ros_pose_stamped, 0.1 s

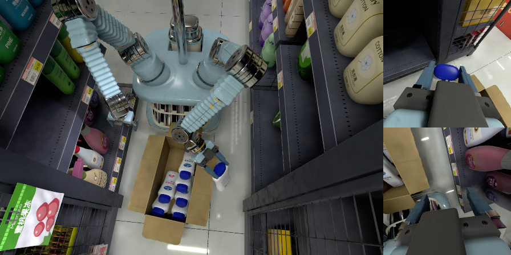R 370 -227 387, -1 -18 -98, -8 -98 18, 94. L 544 215 422, 46 69 -56, 83 -56 0, 59. Camera 758 152 1312, -40 -7 -92, -10 99 -3
right_pose: {position: {x: 0.3702, y: -0.2267, z: 0.3871}, orientation: {x: 0.995, y: -0.041, z: -0.003, w: 0.089}}
right_gripper: {position: 0.0940}
left_pose: {position: {x: 0.5442, y: 0.2146, z: 0.4218}, orientation: {x: -0.781, y: -0.413, z: -0.413, w: 0.221}}
left_gripper: {position: 0.0589}

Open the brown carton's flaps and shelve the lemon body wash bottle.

right_pose: {position: {x: 0.3701, y: -0.2267, z: 0.3872}, orientation: {x: 0.995, y: -0.041, z: -0.003, w: 0.089}}
left_pose: {position: {x: 0.5244, y: 0.2933, z: 0.3976}, orientation: {x: -0.733, y: -0.550, z: -0.320, w: 0.243}}
left_gripper: {position: 0.0474}
